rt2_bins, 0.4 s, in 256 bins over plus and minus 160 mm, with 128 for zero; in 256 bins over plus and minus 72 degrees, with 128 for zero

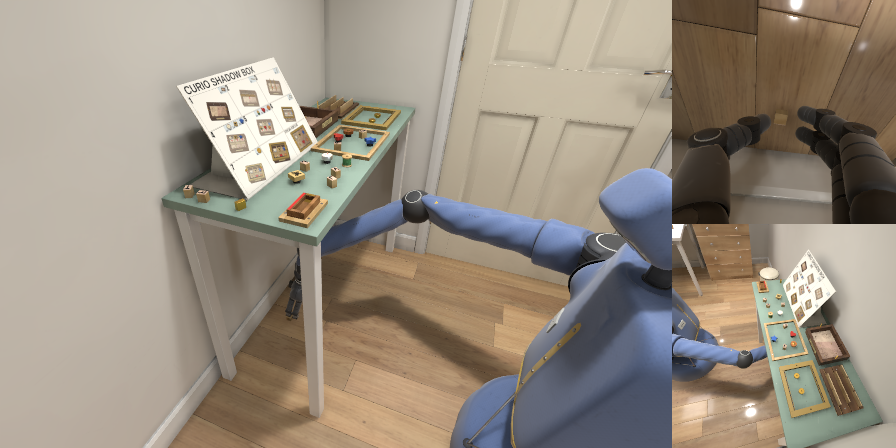R 1010 -121 83, 20 5 -98, -25 97 0, 34, tips 0 -29 177, 15 27 178, -15 27 178. Base. Camera 309 712 1258, 43 -71 -56, -85 -52 1

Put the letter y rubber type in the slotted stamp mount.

0 135 128 126 128 129 128 199 128 128 128 128 128 128 128 128 128 128 128 128
